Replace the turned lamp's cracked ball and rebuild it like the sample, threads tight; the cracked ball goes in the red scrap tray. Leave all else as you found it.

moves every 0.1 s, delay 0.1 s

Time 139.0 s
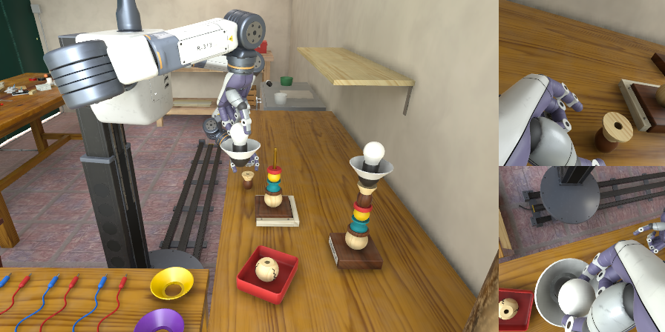C526 R497565429531587461446550568025t515519624i515572625m507545563r490543556l478542551e435525387 L500632514514557419401500483043t514493625i515414625m506457574r490460566l479461560e504554598

hold
hold
L501504495t500496500i500505500
L502509488
L503513481i500505500
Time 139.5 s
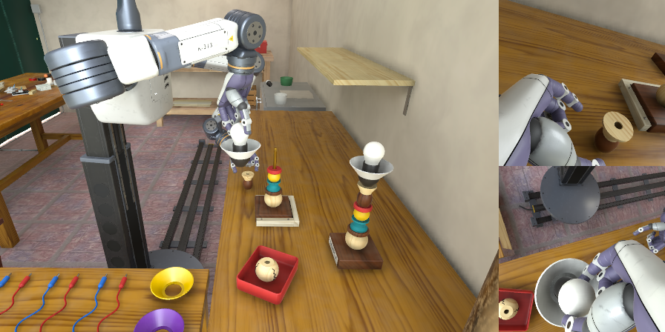C526 R497565429531587461446550568025t515519624i515572625m507545563r490543556l478542551e435525387 L500634513514557419401500483039t514491625i515416625m506457574r490460566l479461560e505556596

L504515479t500497500i500503500
L504514481t500497500
L502512485t500501500
L501506491t501497500i501505500
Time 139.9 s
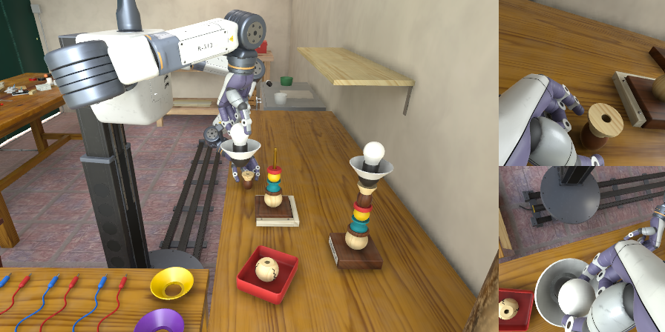C526 R497565429531587461446550568025t515519624i515572625m507545563r490543556l478542551e435525387 L502639505514557419401500483034t514488625i515420625m506457574r490460566l479461560e505561589

Lt500498500i500501500
Lt501494500i501505500
L500500500t500499500i500498500
hold
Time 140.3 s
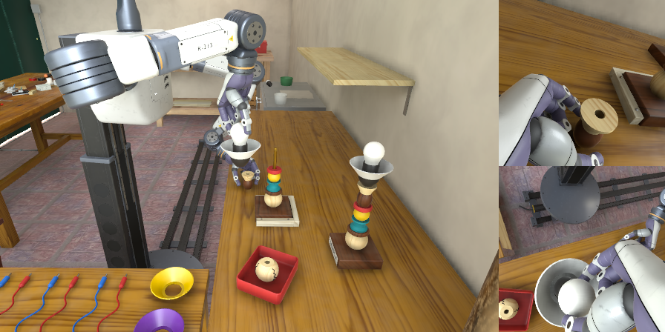C526 R497565429531587461446550568025t515519624i515572625m507545563r490543556l478542551e435525387 L502640504514557419401500483029t515484625i515424625m506457574r490460566l479461560e505562588

R499499500500497499500 Lt500490500i500511500
R499499500500492499500 Lt500488500i500512500
R499499499500487500500 Lt500492500i500508500
R499500499499483500500 Lt500495499i500504499
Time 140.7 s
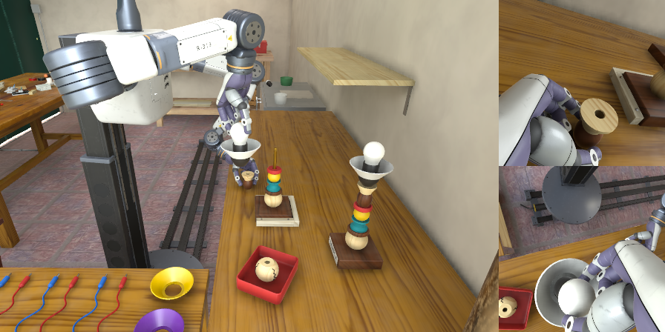C526 R497565429534586463442550564025t515519624i515572625m507545563r490543556l478542551e435525387 L502640504514557419401500483018t515477625i515431626m506457574r490460566l479461560e505562588

R499500499499482500500 Lt501492498i501509498m500500497r500500497l501500498
R499500499500482500500 Lt501490497i501511497
R499500499500482501500 Lt501488498i501512497m500500497r500500497l501500497
R499500499500481500500 Lm500500497r500500497l501500497
